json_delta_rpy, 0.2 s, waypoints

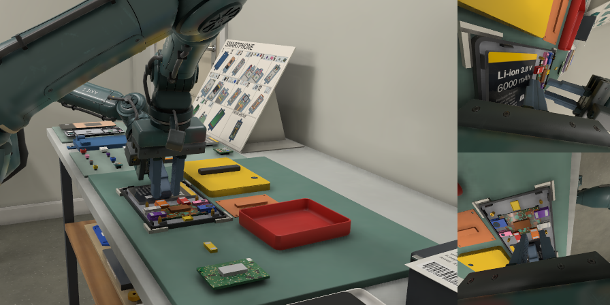R 382 42 55, 0 24 -97, -100 0 0, 24. L 398 93 35, 2 -84 -54, -2 -54 84, 0. Base. Camera 118 -780 341, 41 88 -25, 91 -42 2

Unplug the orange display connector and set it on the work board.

{"right": {"position": {"x": 0.5, "y": 11.2, "z": -5.3}, "rotation": {"roll": 1.6, "pitch": 0.0, "yaw": 0.0}}, "left": {"position": {"x": -4.6, "y": 0.4, "z": -21.5}, "rotation": {"roll": 2.5, "pitch": 1.4, "yaw": -0.4}}, "base": {"forward": 0.2, "left": 0.0, "turn_left": 0.0}}
